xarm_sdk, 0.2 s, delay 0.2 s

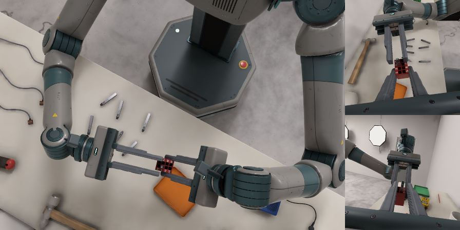R 590 92 216, -27 96 0, 96 27 0, 26. L 576 119 181, 17 -64 -75, -97 -26 0, 33. Camera 573 128 1003, -14 -8 -99, -48 88 0
right.set_servo_cartesian([589.6, 92.0, 215.9, -123.7, -89.9, 49.3])
right.set_gripper_position(173)
left.set_servo_cartesian([576.1, 119.0, 181.1, 180.0, -41.7, -75.2])
left.set_gripper_position(216)

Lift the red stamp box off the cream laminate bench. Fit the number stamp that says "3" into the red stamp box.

right.set_servo_cartesian([612.0, 11.3, 236.6, -103.5, -89.8, 29.0])
right.set_gripper_position(266)
left.set_servo_cartesian([585.7, 131.3, 152.0, 179.9, -41.7, -65.2])
left.set_gripper_position(150)
